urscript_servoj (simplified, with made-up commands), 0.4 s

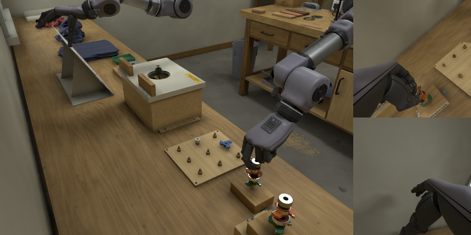R joints 19 -10 93 138 46 -136, 680 -174 1189, 58 -12 -80, 66 -50 56, 96, tips 15 -12 123, 26 105 124, 5 106 125, -16 106 122, -40 102 103. L joints -24 47 92 50 -31 -6, 351 526 974, -1 0 -100, -100 9 1, 18, tips 15 -29 125, 22 -62 126, 5 -62 125, -12 -42 56, -28 -39 51. Torso joints 716. Base. Camera 795 921 1463, -40 -75 -53, -87 49 -3
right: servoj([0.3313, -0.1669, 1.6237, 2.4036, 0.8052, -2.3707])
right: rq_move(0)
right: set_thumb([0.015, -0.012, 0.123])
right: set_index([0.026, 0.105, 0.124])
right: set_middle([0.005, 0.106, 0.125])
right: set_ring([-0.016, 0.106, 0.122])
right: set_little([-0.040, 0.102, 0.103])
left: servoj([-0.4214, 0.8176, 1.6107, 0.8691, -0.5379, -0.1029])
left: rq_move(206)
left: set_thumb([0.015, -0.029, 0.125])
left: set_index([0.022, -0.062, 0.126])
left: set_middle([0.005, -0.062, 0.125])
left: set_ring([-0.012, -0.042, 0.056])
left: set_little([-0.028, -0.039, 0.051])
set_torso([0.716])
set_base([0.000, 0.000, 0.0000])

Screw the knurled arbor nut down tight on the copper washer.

right: servoj([0.3314, -0.1677, 1.6239, 2.4031, 0.8055, -2.3708])
left: servoj([-0.2109, 0.8924, 1.3806, 1.5587, -0.9088, -1.1911])
left: rq_move(246)
left: set_thumb([0.016, -0.043, 0.121])
left: set_index([0.021, -0.055, 0.124])
left: set_middle([0.005, -0.056, 0.123])
left: set_little([-0.027, -0.040, 0.051])
